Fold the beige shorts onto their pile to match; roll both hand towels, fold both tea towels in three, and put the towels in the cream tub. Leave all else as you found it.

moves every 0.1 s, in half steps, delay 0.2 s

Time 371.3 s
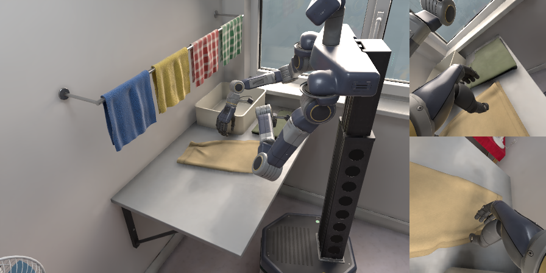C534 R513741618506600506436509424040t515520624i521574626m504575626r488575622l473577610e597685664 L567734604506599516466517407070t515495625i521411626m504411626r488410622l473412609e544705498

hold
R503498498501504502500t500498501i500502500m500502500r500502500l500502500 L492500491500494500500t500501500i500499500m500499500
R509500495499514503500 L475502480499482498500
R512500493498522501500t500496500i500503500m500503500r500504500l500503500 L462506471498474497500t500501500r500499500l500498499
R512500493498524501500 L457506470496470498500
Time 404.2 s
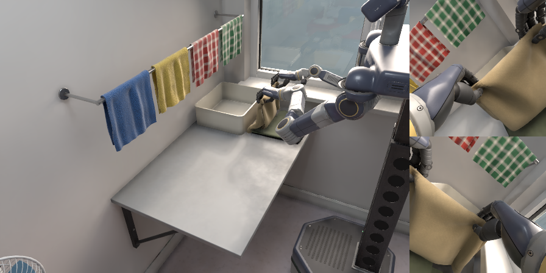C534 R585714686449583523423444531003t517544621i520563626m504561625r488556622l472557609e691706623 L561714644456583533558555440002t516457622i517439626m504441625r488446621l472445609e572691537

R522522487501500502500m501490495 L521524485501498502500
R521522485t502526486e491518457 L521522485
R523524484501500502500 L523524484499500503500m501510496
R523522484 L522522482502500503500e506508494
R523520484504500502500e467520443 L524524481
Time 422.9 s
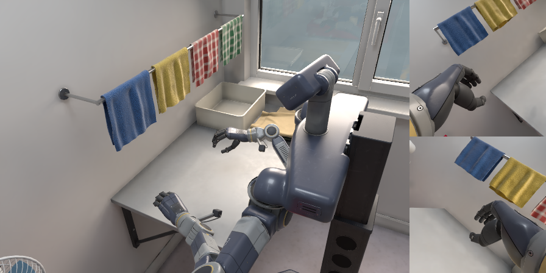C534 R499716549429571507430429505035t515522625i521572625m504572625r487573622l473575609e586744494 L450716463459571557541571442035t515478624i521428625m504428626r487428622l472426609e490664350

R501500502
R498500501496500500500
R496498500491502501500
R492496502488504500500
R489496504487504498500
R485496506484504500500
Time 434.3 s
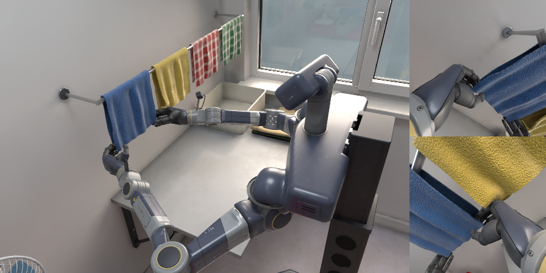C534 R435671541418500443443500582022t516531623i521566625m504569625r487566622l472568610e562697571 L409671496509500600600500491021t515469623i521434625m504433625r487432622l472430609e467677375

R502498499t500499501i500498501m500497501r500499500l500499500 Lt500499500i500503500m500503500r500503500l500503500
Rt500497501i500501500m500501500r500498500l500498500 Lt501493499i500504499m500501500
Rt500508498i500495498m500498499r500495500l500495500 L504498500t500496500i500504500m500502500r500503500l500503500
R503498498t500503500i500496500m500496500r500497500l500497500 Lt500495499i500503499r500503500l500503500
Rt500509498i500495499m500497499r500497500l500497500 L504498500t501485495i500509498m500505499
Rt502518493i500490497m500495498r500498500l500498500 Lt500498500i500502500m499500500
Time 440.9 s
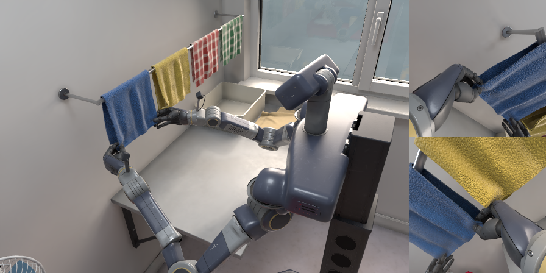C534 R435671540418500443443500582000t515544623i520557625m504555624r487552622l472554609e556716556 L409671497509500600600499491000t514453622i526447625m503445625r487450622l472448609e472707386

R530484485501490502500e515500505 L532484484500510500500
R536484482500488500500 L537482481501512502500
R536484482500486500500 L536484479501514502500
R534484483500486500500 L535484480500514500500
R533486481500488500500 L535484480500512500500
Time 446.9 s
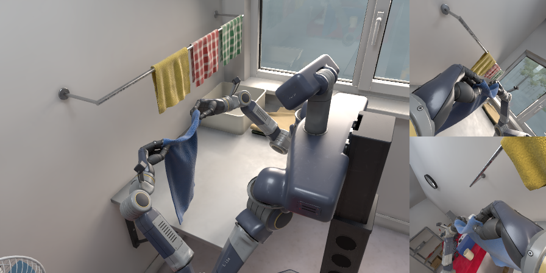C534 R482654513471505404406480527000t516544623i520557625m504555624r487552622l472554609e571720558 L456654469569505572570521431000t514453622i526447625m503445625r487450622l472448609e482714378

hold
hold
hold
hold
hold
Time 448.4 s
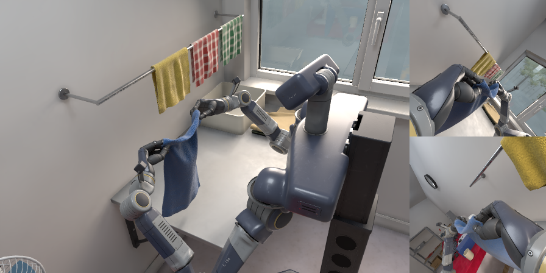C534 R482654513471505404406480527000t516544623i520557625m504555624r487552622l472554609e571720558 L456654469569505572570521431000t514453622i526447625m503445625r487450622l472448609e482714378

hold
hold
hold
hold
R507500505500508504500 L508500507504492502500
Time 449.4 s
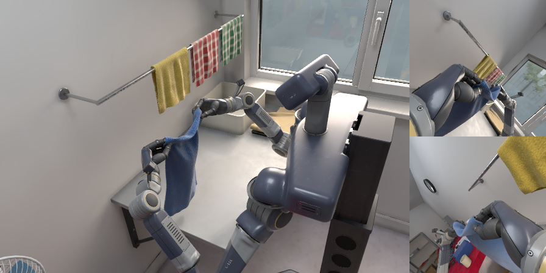C534 R484654515463503407410474535000t516544623i520557625m504555624r487552622l472554609e574723555 L458654471562503578575525439000t514453622i526447625m503445625r487450622l472448609e485718378

R514500513500516512500 L514500517510482506500
R513500511500516512500 L516500516510484506500e523518503
R513500511500518512500 L516500516510482506500e523518503
R513500511500518512500 L515500514510482506500
R514500513500516512500 L515500514510484506500
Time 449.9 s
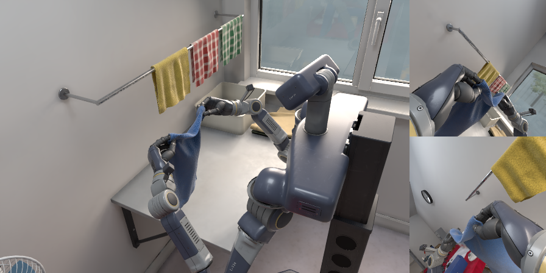C534 R486655520448498415420465549000t516544623i520557625m504555624r487552622l472554609e579730549 L461654477549498587582535455000t514453622i526447625m503445625r487450622l472448609e491724380

R511500512501514509500 L515500514509484504500
R507500505501510506500 L510498510505490501500
R504498502
R502498499
L502500499
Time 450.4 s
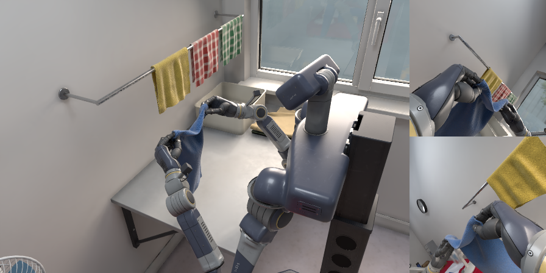C534 R489655523437493423432458560000t516544623i520557625m504555624r487552622l472554609e582735540 L464654481536492593586541470000t514453622i526447625m503445625r487450622l472448609e497729383

hold
hold
hold
hold
L502500499501500502500
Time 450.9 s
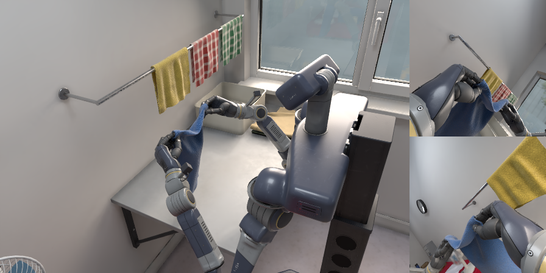C534 R489654523437493423432458560000t516544623i520557625m504555624r487552622l472554609e582735540 L464654481536492593586541470000t514453622i526447625m503445625r487450622l472448609e497729383

hold
hold
R502498499
R500494500
R497490502501502502500e503488521
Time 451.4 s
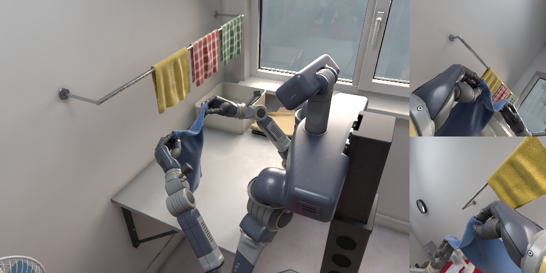C534 R489654523437493423432458560000t516544623i520557625m504555624r487552622l472554609e582735540 L464655481536492593586542470000t514453622i526447625m503445625r487450622l472448609e497729383

R492484502503504505500e507480533
R489480504504506507500e508472542
R486476504506506506500e507464549
R485474502507504508500e510454557
R486476499508504509500e516446560
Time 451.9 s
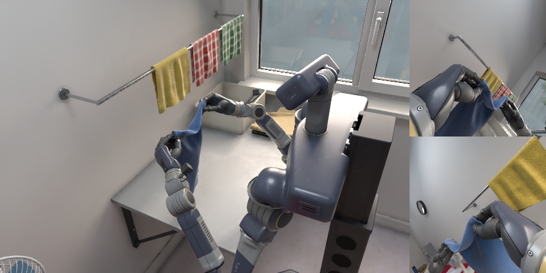C534 R486651524435493425435455561000t516544623i520557625m504555624r487552622l472554609e583731547 L464655481536492593586542470000t514453622i526447625m503445625r487450622l472448609e497729383

R487478498509504511500e521438560
R489480497511504512500e525428559
R491486496511502512500e529420557
R495494496509500511500e532414551
R501502495509498511500
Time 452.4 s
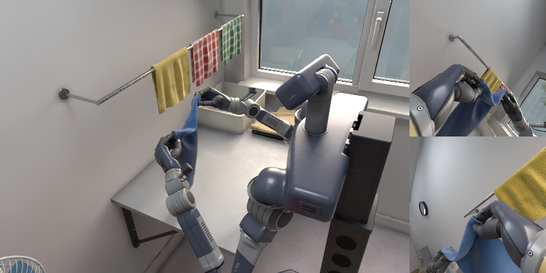C534 R482645524433493426442444559000t516544623i520557625m504554624r487552622l472554609e588714564 L464655481536492593586542470000t514453622i526447625m503445625r487450622l472448609e497729383

R507510492511494512500
R510516494510492513500e531406530
R515522498510490513500e526414522
R519524501509490511500e520438511
R521522500508490509500e513450506
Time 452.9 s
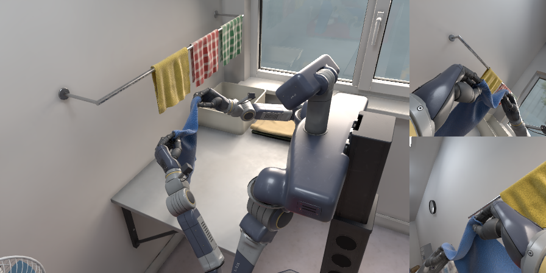C534 R482647522436493423446432551000t516544623i520557625m504554624r487552622l472554609e597691575 L464655481536492593586542470000t514453622i526447625m503445625r487450622l472448609e497729383

R522520501507492508500e509456504
R520518502506492506500e508468502
R514514501503494505500e501478502
R509508499502496503500
hold
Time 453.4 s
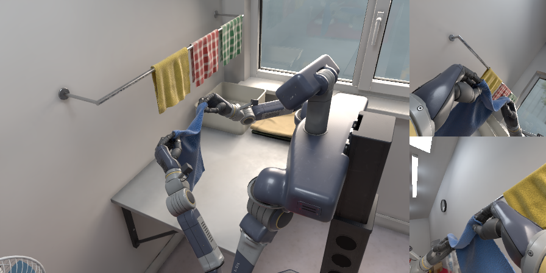C534 R487653523443493418449425541000t516544623i520557625m504554624r487552622l472554609e601677576 L464655481536492593586542470000t514453622i526447625m503445625r487450622l472448609e497729383

hold
hold
hold
hold
R501498497
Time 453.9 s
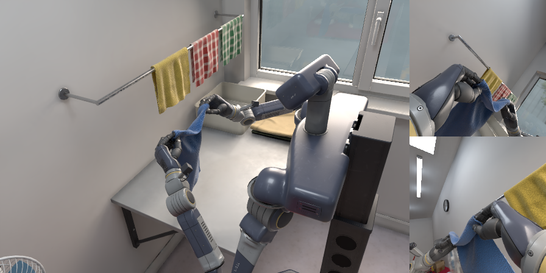C534 R488655523445493417449424540000t516544623i520557625m504554624r487552622l472554609e602675576 L464655481536492593586542470000t514453622i526447625m503445625r487450622l472448609e497729383

hold
hold
hold
hold
hold
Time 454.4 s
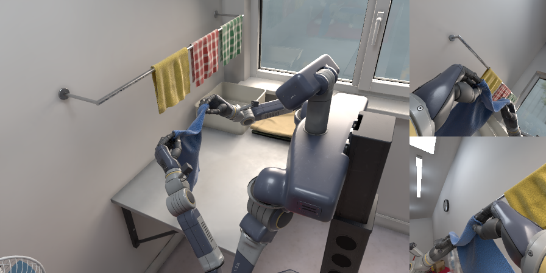C534 R488654523445493417449424540000t516544623i520557625m504554624r487552622l472554609e601675577 L464655481536492593586542470000t514453622i526447625m503445625r487450622l472448609e497729383

hold
hold
hold
hold
hold
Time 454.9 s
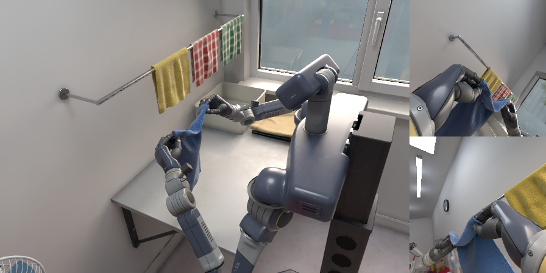C534 R488654523445493417449424540000t516544623i520557625m504554624r487552622l472554609e601676577 L464655481536492593586542470000t514453622i526447625m503445625r487450622l472448609e497729383

hold
hold
hold
hold
L500496500
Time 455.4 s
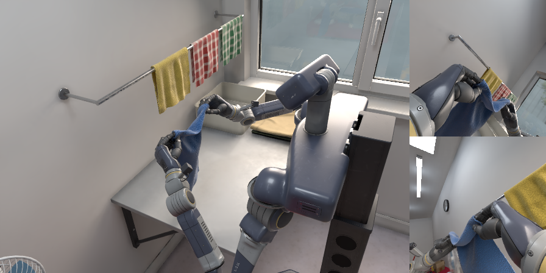C534 R488654523445493417449424540000t516544623i520557625m504554624r487552622l472554609e601676577 L464655481536492593586542470000t514453622i526447625m503445625r487450622l472448609e497729383

L494494501501496502500e489488488
L486492504502492503500e482478478
L481490507503490505500e477468472
L481488507504488507500e473458465
L482488506505488509500e470448457
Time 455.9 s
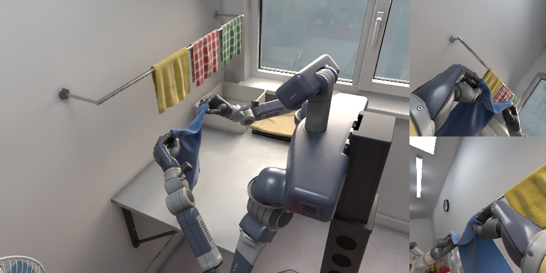C534 R488654523445493417449424540000t516544623i520557625m504554624r487552622l472554609e601676577 L462654482533492594586543473000t514453622i526447625m503445625r487450622l472448609e495727380

L487490505503492510500e470436453
L490492503502494508500e473426449
L493494500503494505500e476420451
L497496499502496503500e479420456
L502496499503498505500e487448478
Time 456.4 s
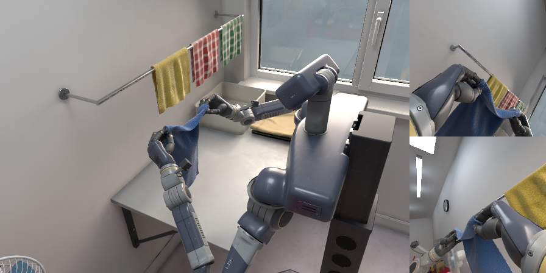C534 R488654523445493417449424540000t516544623i520557625m504554624r487552622l472554609e601675576 L457651484526491596585550482000t514453622i526447625m503445625r487450622l472448609e487711368

L508496498505502509500e493468488
L516502495505506513500e494456482
L524510493505510513500e496444477
L526514489506514510500e499444478
L525514488504514507500
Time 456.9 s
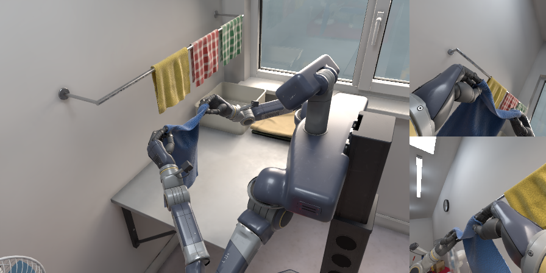C534 R488654523445493417449424540000t516544623i520557625m504554624r487552622l472554609e601676577 L458651484526490596580557484000t514453622i526447625m503445625r487450622l472448609e484695360

L522512490503512505500
L515510494502508503500
L508504498501504502500
L503500498
hold
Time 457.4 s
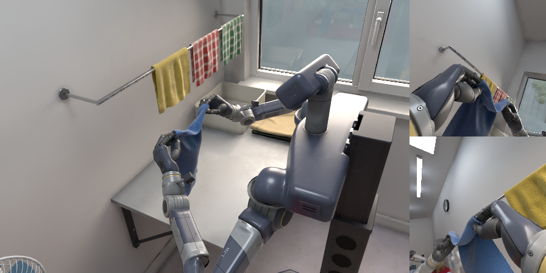C534 R488654523445493417449424540000t516544623i520557625m504554624r487552622l472554609e601675577 L464654481537489592575563477000t514453622i526447625m503445625r487450622l472448609e485685356

hold
hold
hold
hold
hold
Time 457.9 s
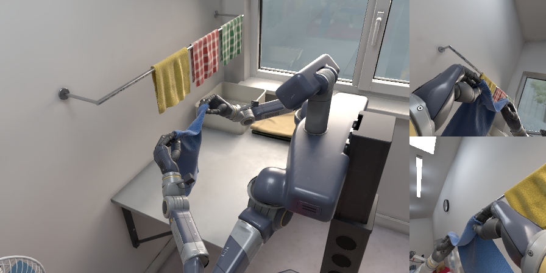C534 R488654523445493417449424540000t516544623i520557625m504554624r487552622l472554609e601675577 L464654481538489592574563477000t514453622i526447625m503445625r487450622l472448609e484684356

hold
hold
hold
hold
hold
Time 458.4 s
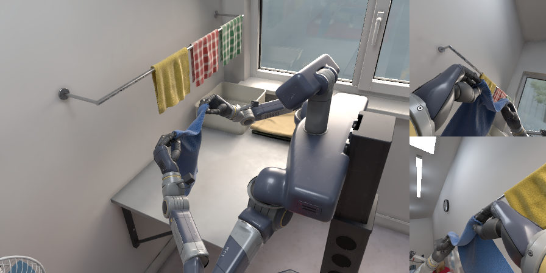C534 R488654523445493417449424540000t516544623i520557625m504554624r487552622l472554609e601675577 L464654481538489592574563477000t514453622i526447625m503445625r487450622l472448609e484684356

hold
hold
hold
hold
hold
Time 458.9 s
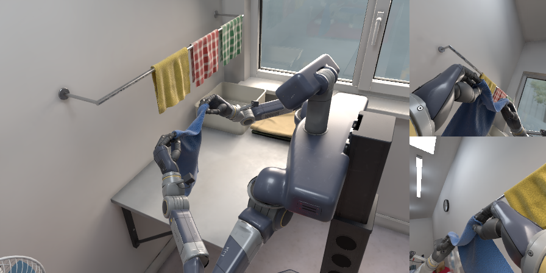C534 R488654523445493417449424540000t516544623i520557625m504554624r487552622l472554609e601675577 L464654481538489592574563477000t514453622i526447625m503445625r487450622l472448609e484684356

hold
hold
R505500501510498510500 L502500499505504516500
R506502503521494520500 L504502500506510531500
R505504504524492521500 L503504501507510535500
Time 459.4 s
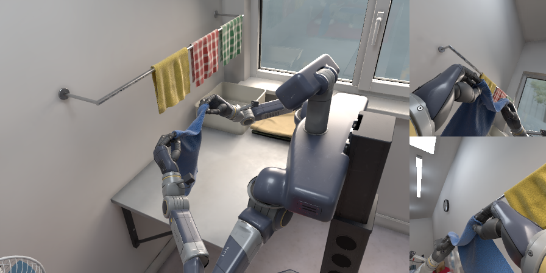C534 R488654523445493417449424540000t516544623i520557625m504554624r487552622l472554609e601675577 L464654481538489592574563477000t514453622i526447625m503445625r487450622l472448609e484684356

R507504505524494521500 L503504501507510533500
R509502504524496521500 L504502500507510533500
R509500504524496521500 L506500499507508535500
R509500504524494521500 L506502499507506535500e479480519
R506502503524496521500 L504502500506506534500
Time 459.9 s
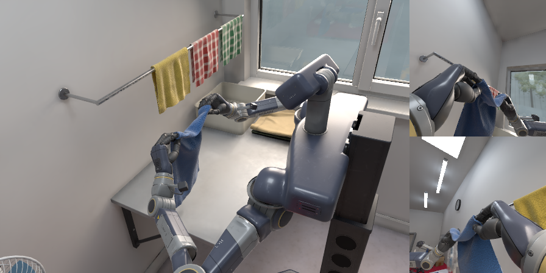C534 R490656525450501414464409520000t516544623i520557625m504554624r487552622l472554609e597673578 L465656481548496587549584476000t514453621i526447625m503445625r487450622l472448609e478679360

R506502503524498521500e481484504 L503502501506506534500
R509502504525498520500 L504500500506506534500
R509502504525498520500 L506500499505504536500
R509502504524498521500 L506502499505502536500
R509502504524500521500 L506502499506502534500
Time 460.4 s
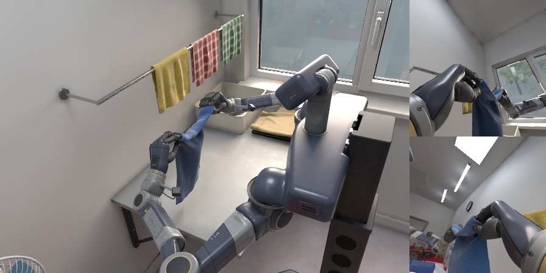C534 R492657526451512414482402496000t517545623i520557625m504554624r487552622l472554609e594669578 L465657481553509585518596479000t514452621i526447625m503445625r487450622l472448609e473674365

R508502502524500521500 L506502499506502534500
R507502500522500522500 L505502497509500532500
R506502499519500524500 L505502497514500529500
R505504497515500526500i499480491 L502504496516500528500
R503504498515500526500 L502504496517500529500e493506511
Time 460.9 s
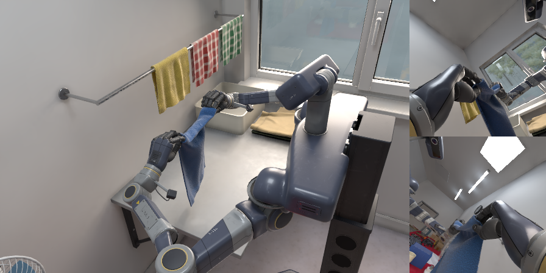C534 R493658527448521417503403474000t517545622i520557625m504554624r487552622l472554609e591668578 L467658481549521585485598485000t514452621i526447625m503445625r487450622l472448609e471672369

R503504498515500526500 L505504497517500529500
R505504497515500526500e488502503 L507504496516500528500
R507504496515500526500 L504504495518500527500
R505504497515500526500 L504502495518500527500
R506504499515500526500 L505504497516500528500l500501500
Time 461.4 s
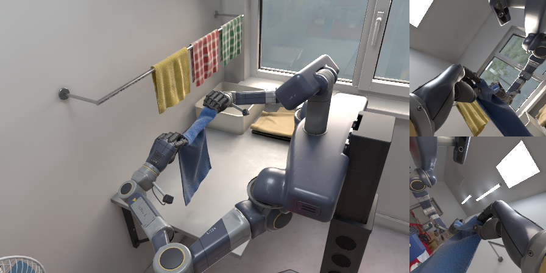C534 R494660527443519420526412461000t516545622i517557625m504553623r487551622l472554609e588670579 L467660481543520588459591500000t514452621i526447625m503445625r487450622l472448609e469675372

R506504499515500526500 L505506497516500528500
R505504497515500526500 L505504497516500528500e494500510
R505504497517500525500 L505504497516500528500
R505504497517500525500 L505504497517500529500
R505506497515500526500 L505504497516500528500
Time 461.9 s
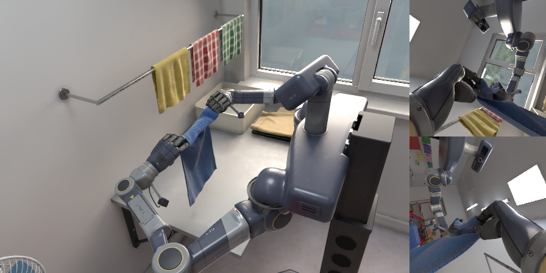C534 R494661526439515423547428449000t516545622i517557625m504553623r487551622l472554609e586672579 L468661481538516591436576513000t514452621i526447625m503445625r487450622l472449609e467677374

R505504497515500526500 L504504495516500528500
R505504497515500526500 L502504496516500528500
R505504497515500526500 L505506497516502528500e495492507
R505504497515500526500e491494501 L505504497517502529500
R505506497517500525500 L505504497516500528500
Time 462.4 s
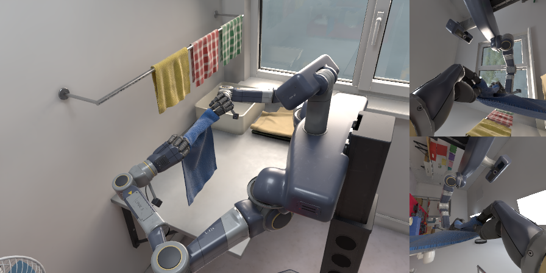C534 R495663526435510425562450440000t516545622i517557625m504553623r487551622l472554609e585673579 L468663480534511593418553523000t515452622i526446625m503445625r487450622l472449609e466678376

R503506498516500523500 L504504495516500528500
R504504500515500526500 L504506495516500528500
R506504499514500524500 L503504498515500526500
R503502498508500514500 L503502498509500516500r500501500
L503500498503500505500
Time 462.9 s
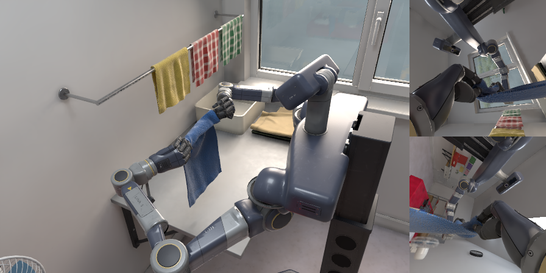C534 R496664526433505426571476434000t516545622i517557625m504553623r487551622l472554609e584673579 L469664480532505595408525530000t515452622i526446625m503445625r487450622l472449609e466677377

hold
hold
hold
hold
hold
